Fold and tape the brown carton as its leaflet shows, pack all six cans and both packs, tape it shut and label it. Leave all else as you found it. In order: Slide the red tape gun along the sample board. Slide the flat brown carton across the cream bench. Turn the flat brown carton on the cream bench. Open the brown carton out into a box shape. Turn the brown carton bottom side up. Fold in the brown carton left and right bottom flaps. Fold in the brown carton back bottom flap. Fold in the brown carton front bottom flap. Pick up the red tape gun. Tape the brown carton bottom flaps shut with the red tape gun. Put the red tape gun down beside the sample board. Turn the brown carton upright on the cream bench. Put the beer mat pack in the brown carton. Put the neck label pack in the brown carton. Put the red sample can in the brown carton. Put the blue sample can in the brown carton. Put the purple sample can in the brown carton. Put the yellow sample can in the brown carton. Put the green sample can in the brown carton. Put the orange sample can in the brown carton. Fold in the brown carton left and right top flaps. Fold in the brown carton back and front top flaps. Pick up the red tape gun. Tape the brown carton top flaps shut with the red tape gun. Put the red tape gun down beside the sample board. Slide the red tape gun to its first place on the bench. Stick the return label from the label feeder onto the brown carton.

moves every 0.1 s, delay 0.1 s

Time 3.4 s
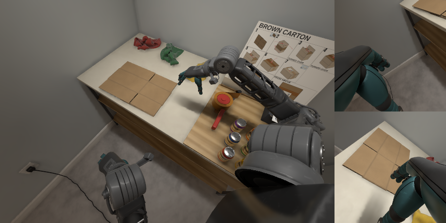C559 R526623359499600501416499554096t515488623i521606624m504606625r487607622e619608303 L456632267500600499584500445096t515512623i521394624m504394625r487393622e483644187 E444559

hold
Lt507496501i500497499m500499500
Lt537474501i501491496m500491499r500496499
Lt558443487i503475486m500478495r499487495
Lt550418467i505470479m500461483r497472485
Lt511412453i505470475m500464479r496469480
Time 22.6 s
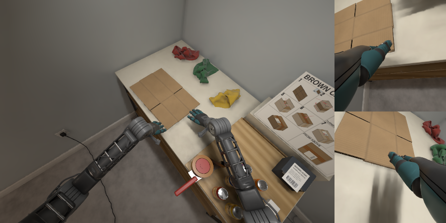C562 R546684331500600492478508597030t556604574i527644597m504653602r483645598e576638225 L479677300485594469460466415028t555396574i526359600m505347602r483355597e410641234 E510562

R513509560499514499500e501464559 L501510500
R514510552499514498500e492466551 L500511500
R510510541500513499500e482473540 L500511500500501500500
R505508523500508499500 L499507500
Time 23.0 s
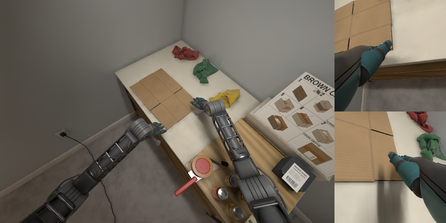C562 R550687351500599489494511599030t556604574i527644597m504653602r483645598e572624246 L479681300485594469459466415028t555396574i526359600m505347602r483355597e410641233 E510562

hold
hold
L500500499
hold
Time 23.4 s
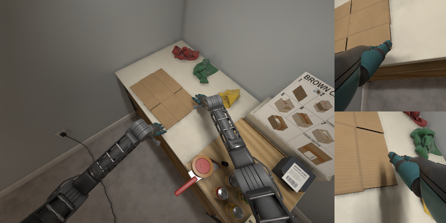C562 R551688355500599489499511599030t556604574i527644597m504653602r483645598e571623248 L479682300485594469459466416028t555396574i526359600m505347602r483355597e410641233 E510562

hold
R500507499 L500505500
R500513499 L500511499
R498518498 L500516500
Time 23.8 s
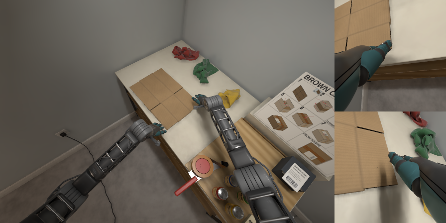C562 R551691354500599489499511599030t556604574i527644597m504653602r483645598e570623248 L479684300485594469459466416028t555396574i526359600m505347602r483355597e410641233 E510562

R498517497 L501517501
R496515496499499500500 L504515504
R495510494498499500500 L506511505
R492504493498499500500i500500499 L508506507501501500500
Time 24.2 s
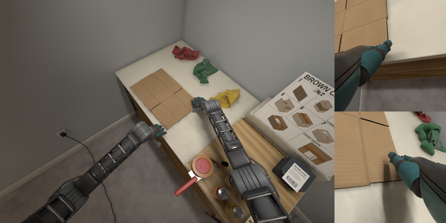C562 R550696353500599489498511599030t556604574i526645596m504654602r483645598e568623249 L480690301485594469459466416028t555396574i526359600m505347602r483355597e412642233 E510562

R491502491497498500500i502498502 L508503508
R491501491496498500500 L508502507500501500500
R494500492 L508502507499501500500
R495501494i502497504m504497504 Lm503495495
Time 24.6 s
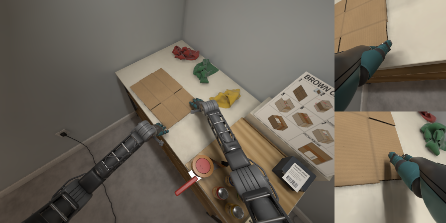C562 R547696350500599486497514599032t556604574i526645594m500657597r483645598e568625247 L483690304486595472458468415024t555396574i526359600m501355610r483355597e414642234 E510562

Ri502496504m505496505 L503504502
R497502497498498500500i502496505 Lm505491491
Ri502495505m506495507 L502504500m506489489
Ri502496505m507494507 Lm506488488
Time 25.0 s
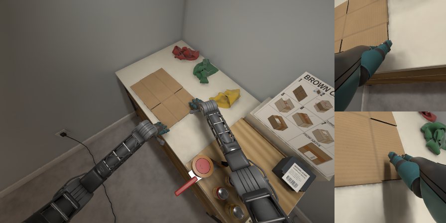C562 R547696350500599486498514599032t556604574i526644595m499657597r483645598e568625247 L483690305486595473459469414023t555396574i526359600m501357612r483355597e414642234 E510562

Ri502495505m507493508 L502503500496502501500m507487486
R497502495m508493509 L503501502m508486485
R496501494i502496505m509493508 L505498504m508486484
R495500491497498500500i502496505m509493509 L506495505m509483481
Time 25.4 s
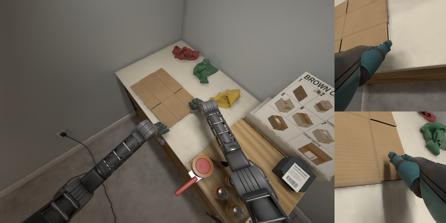C562 R547695350500599486498514599031t556604574i528642598m499657597r483645598e569625246 L483690305485595471459468415023t555396574i526359600m502356610r483355597e415642235 E510562

R495498487496498500500m510491511 L506492505498501500500m509483480
R496497480494498500500i500498502m508490510 L498491503499500500500m506487483
R496497472493498500500m507491510 L491493500500498500500m503489484
R495497464491498500500i499499501m504491509 L484496497500497500500m502491486
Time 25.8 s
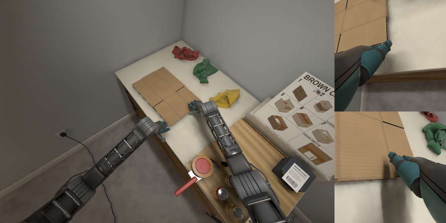C562 R545693343500598483496517598027t556604574i528640601m509652603r483645598e571628242 L483688306485594469460466415032t555396574i526359600m510339592r483355597e415642237 E510562

R496496460489498499500i499503497m503493507 L480499494500496500500m497500501
R495495459489498499500i499504496 L477500493500496500500m495507511
R495496458490498500500m500495505 L477500493500496499500m495509514
R493497458491497500500m498496504 L478500496500495500500m497507509
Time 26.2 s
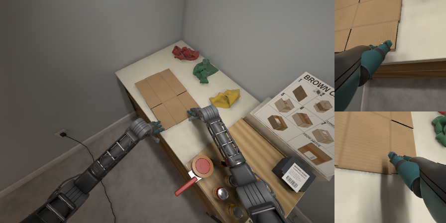C562 R543690328502596472494528596028t556604574i527643597m512650606r483645598e576633233 L474687304487594469464467413030t555396574i526359600m506342597r483355597e409641232 E510562

R492498458493497500500m497497503 L479501498499494500500m498504505
R489500459495497500500m497497503 L479500501500494500500m499502502
R487502458496496500500m497498502 L479501502500494500500
R485503458497495500500m496498502e510507476 L479501503500494500500
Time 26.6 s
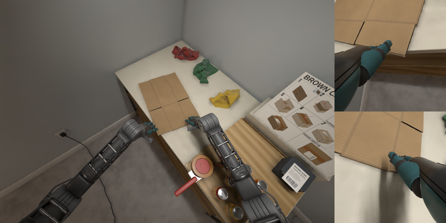C562 R538689310504595468489532594029t556604574i527644597m507652603r483645598e580637223 L465687304491594468473466410028t555396574i526359600m504347602r483355597e404640229 E510562

R485503458497495500500m496498502 L480500504500494500500
R484502460498495500500m497498503 L481500507500494500500
R481502461498493500500 L482500509500495501500
R478502462498492500500 L482501511500495501500
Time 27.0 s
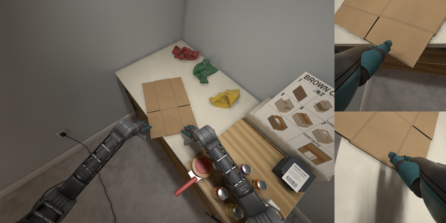C562 R531689295506595469481532593030t556604574i527644597m502654602r483645598e583640213 L457687307493594467480466408028t555396574i526359600m504347602r483355597e401639228 E510562

R477501464497492499500m501498502 L483500514500495500500
R476501465498491499500m502498502 L485500518500495500500
R473502467498490500500 L487500523500495500500
R471502471498489500500m503496504 L492500530500496500500
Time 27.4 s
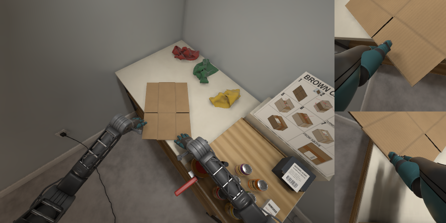C562 R521689282511595469470532590030t556604574i527644597m502655601r483645598e583641207 L451687315495594466487466407028t555396574i526359600m504347602r483355597e401638231 E510562

R469501475498489500500 L496500535500497500500
R466501481498489500500m504495505 L499499539
R465501487498489500500 L501500540
R463501495498490500500m504496504 L504500540
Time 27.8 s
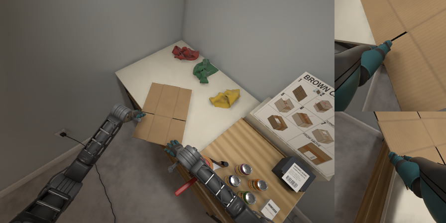C562 R508689275515595471457533584029t556604574i527644597m503652603r483645598e579643207 L451687330496594466488466407028t555396574i526359600m504347602r483355597e407637242 E510562

R463502501498490500500m504497503 L506500540
R463502507498491500500m504498503 L508501539
R465503512499493499500m504499502 L510502539502501500500
R466504517499495499500 L512503538503502500500
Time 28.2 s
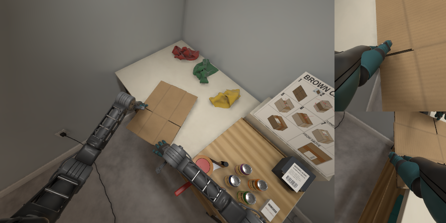C562 R494690279518594473449533579029t556604574i527644597m507652604r483645598e568643214 L455688347496594467488466407028t555396574i526359600m504347602r483355597e416633256 E510562

R469503521499496500500m501499501 L513503537503502500500
R473502520499496500500m500499501 L511503532503501500500i501498497
R479502514499497500500m499499501 L509503526i501497496
R489502503m498499501 L504503518503500500500
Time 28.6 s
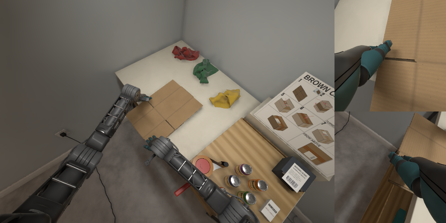C562 R484690285519594473445533577029t556604574i527644597m507652603r483645598e558642222 L459689358496595469486469406028t555396574i527359600m504347602r483355597e425626266 E510562

R498500493499499500500m498499501 L501502513504500500500i500497495
R503493488 L499497510505500499500i500497496
R503487487499499499500m499499501 L499490510505499499500
R503483490499499499500 L498484509504499499500i500498497
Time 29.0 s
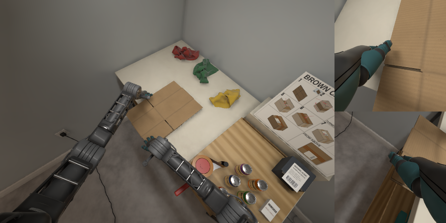C562 R484688282520594473444533576029t556604574i527644597m505652603r483645598e559642221 L459688363496597475486475404028t555396574i527359600m504347602r483355597e426625268 E510562

R501481494m500501499 L499483507
R501487497m500501499 L500488503501500500500
hold
L500500499
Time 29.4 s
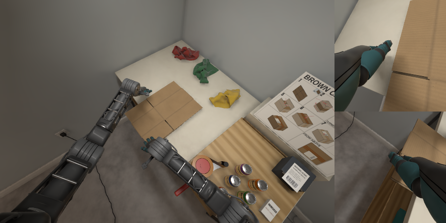C562 R484683280520594473444534576029t556604574i527644597m504653602r483645598e559642221 L458683365497597477487477404028t555396574i526359600m504347602r483355597e425624268 E510562

hold
R502500501 L499500498
R514498500500502500500 L493498488499499500500
R529496499500504500500 L485497476497498500500
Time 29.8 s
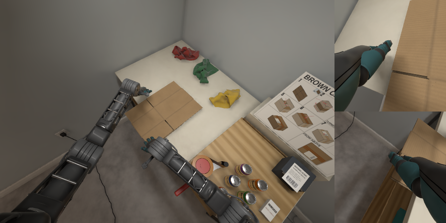C562 R486682280520594473445534576029t556604574i527644597m504653602r483645598e561642220 L458682363497597477487476404028t555396574i526359600m504347602r483355597e423626267 E510562

R543497497500507500500 L477497464495497500500
R549498497500510500500e536500483 L475498458494497500500
R545501498500511500500 L476502461493496501500
R536504499500509500500 L481505470494496501500
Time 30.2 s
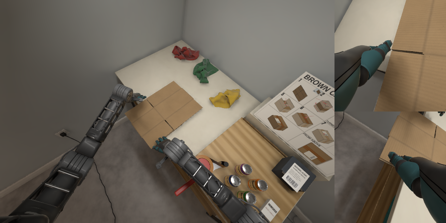C562 R504681280516594471454534582029t556604574i527644597m504653602r483645598e574642214 L448682348498595470491470405028t555396574i526359600m504347602r483355597e413632256 E510562

R520504500500505500500 L489504484496498501500
L496501494
R500500501 L500500500499500500500
hold
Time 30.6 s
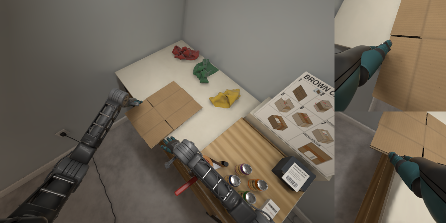C562 R509682280515594470458533584029t556604574i527644597m504653602r483645598e577642211 L446683344498594466493466406028t555396574i526359600m504347602r483355597e410633253 E510562

R500501500 L500501500
R500506499 L499506500
R500512499 L499512500
R500517500 L500516499
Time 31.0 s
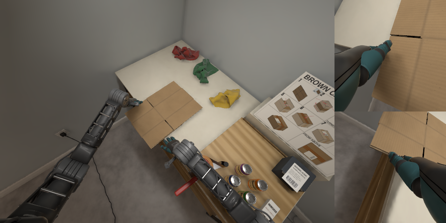C562 R509686279515594470458534584029t556604574i527644597m504653602r483645598e577642211 L445686344498594466494466406028t555396574i526359600m504347602r483355597e411633253 E510562

R499517502 L502517498
R497514504 L503514496500501500500
R494510507 L505510494
R493506509 L506507491500502500500
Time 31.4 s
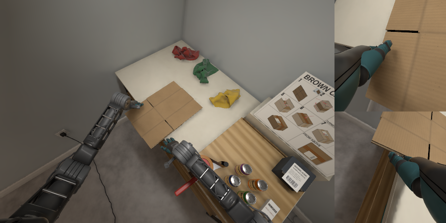C562 R508691281515594470458534584029t556604574i527644597m504653602r483645598e575643211 L446690343497594467493467406028t555396574i525358599m504347602r483355597e412634252 E510562

R493503509500499500500 L508506488499502500500i503498497
R495501507m500501499 L508505488498502500500i504499498
R495502507 L506503490498502500500
Rm501505495 L504503493i505503503m502501502
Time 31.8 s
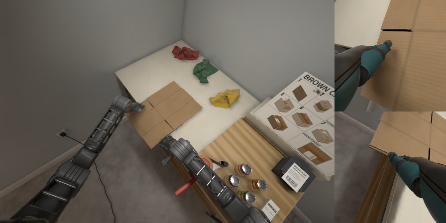C562 R506690284515595472457532585026t556604574i527644597m503646609r483645598e573643214 L448691340497595468492468406031t555396574i525355596m501345599r483355597e411635249 E510562

Rm502505495 Li505501499m504502503
R498504501m502508492 L502503496i504504502m505504505
Rm502510490 Li505501499m505503504
Rm503511489 Lm506504505
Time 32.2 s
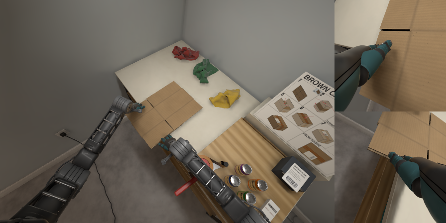C562 R505690285514595472458531585025t556604574i527644597m503644611r483645598e573643214 L449691339497595468492468406032t555396574i528355594m501343597r483355597e411635249 E510562

R498501502m503512488 L502501496i503500497m507505506
R497498504m503513486 L502499496i502502501m507507508
R494494507m504514485 L504497497m508508509
R492492508m504515483 L507496500498503500500i498498499
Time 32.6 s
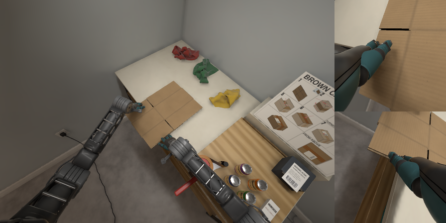C562 R505690285515594471458533585025t556604574i527644597m503644611r483645598e572642215 L449690339497595467492467406031t555396574i530357594m500342596r483355597e411635249 E510562

R489491508499497500500m504516481 L514496508498504500500i497498500
R489493507m503515481 L520499515498505500500m508509510
R489497504499497500500m500505493 L526501522499506500500i498501503m506508509
R489499504500497500500m498496506 L530503524499507499500i499502503m505507507
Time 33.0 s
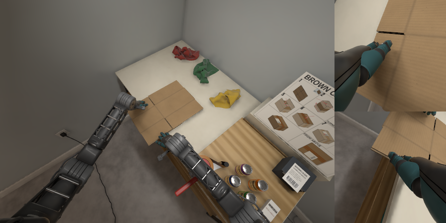C562 R500687288516594470455534583033t556604574i527644597m507661592r483645598e568642219 L457688346495595469487468406029t555396574i527355595m507349604r483355597e417633255 E510562

R489499506m498493510 L532506525501507499500m503506506
R488500508500498500500m498494508 L533508524503506499500m502504504
R486501510 L533512521505506499500m502502502
R485502512500498500500 L531515519506506498500m501501501
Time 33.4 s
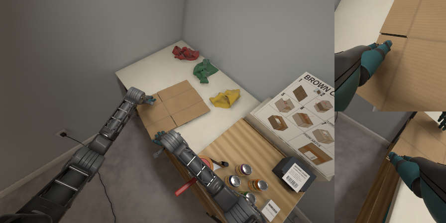C562 R495687291517594470453534582030t556604574i527644597m504654601r483645598e564641223 L468690356494597475481475405027t555396574i527357596m507350606r483355597e427629263 E510562

R484502513 L527516516506505498500
R485503511500498500500 L521515513505504498500m501502502
R490502503 L513513511503502499500m501502503
R497499494500498500500 L505509510502501499500
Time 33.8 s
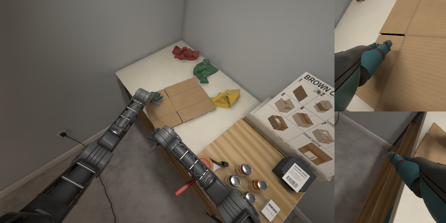C562 R489688295518594471451534580030t556604574i527644597m504654602r483645598e558639227 L476694364496599487476486404029t555396574i527357597m506347602r483355597e434627266 E510562

R501492488 L501502509501500499500m501503504
R502487487 L500495509501500499500m501503504
R501483490500499501500 L500488509501500500500m500502502
R501482493 L500484508501500500500m499502502
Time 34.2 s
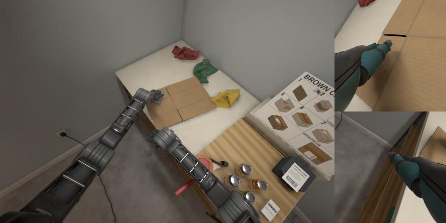C562 R490683290518594471449534579030t556604574i527644597m504654602r483645598e560640225 L476691368498600491476491403028t555396574i527357597m507350606r483355597e434626268 E510562

R501487497 L500488504m498501500
Lm498496495
hold
R500500500 L500500500
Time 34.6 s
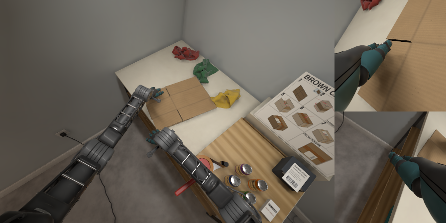C562 R490680290518594471449534579030t556604574i527644597m504654602r483645598e561640225 L476689368498600491476491403027t555396574i527357597m505351607r483355597e434625268 E510562

R501500501 L499499501
R509499501500501500500 L490496501499499500500m500496495
R518500502500503500500 L479493502498497500500
R526502502500505500500 L471492502498496501500
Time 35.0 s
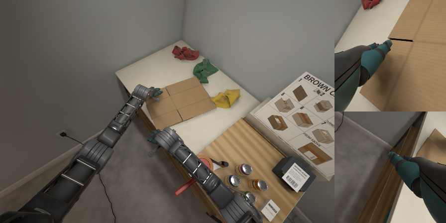C562 R493680290517594471451534580030t556604574i527644597m504654602r483645598e563640224 L472688369498599490477489403028t555396574i527357597m505350606r483355597e432625268 E510562

R528504503500507500500 L468494503497495501500
R527506503500507499500 L470497502497495501500m500501500
R522508502500506499500 L475499503497495500500m500497496
R513506502 L486501501498497500500
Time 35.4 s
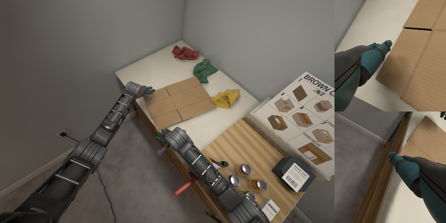C562 R505683291515594469459534585030t556604574i527644597m504654602r483645598e569641221 L460686370498599485485485402027t555396574i527357597m505351608r483355597e427625268 E510562

hold
hold
L500500500
L500501500m500501500
R500505499 L500506500m500497496
